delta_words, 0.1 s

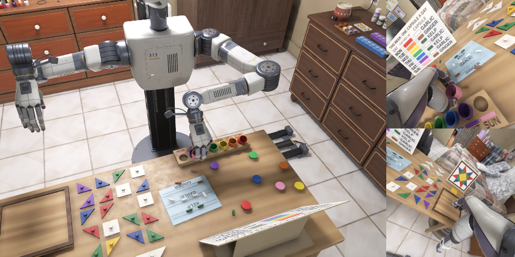R -531 747 798, 0 100 0, 27 0 -96, 96, tips 15 -12 123, 21 106 124, 4 106 125, -13 107 122, -28 104 102. L 27 944 798, 0 100 -1, -35 1 94, 28, tips 15 -26 124, 24 -69 125, 6 -67 125, -10 -42 56, -22 -41 51. Base. Camera 1025, 1 71 71, 100 -1 0

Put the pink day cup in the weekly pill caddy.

L left 37 down 5 away 20 tipaway 0 close 15t503477493i498514496m500509497r500500500l501501501 B500500500
